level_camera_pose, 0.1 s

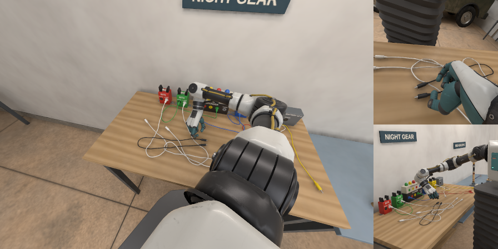R 77 570 417, 29 92 -25, -65 0 -76, 12, tips 17 28 106, 17 67 108, 6 43 74, -10 41 66, -22 39 60. Base. Head -51 49. Camera 627, 1 76 65, 100 -1 0
R519643354529592475435500424012t500500500i500500500m500500500r500500500l500500500 B500500500 E500500

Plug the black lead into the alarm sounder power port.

R519643354530592475435500424012t500500501i500499500r500500499l500500499 B478482529
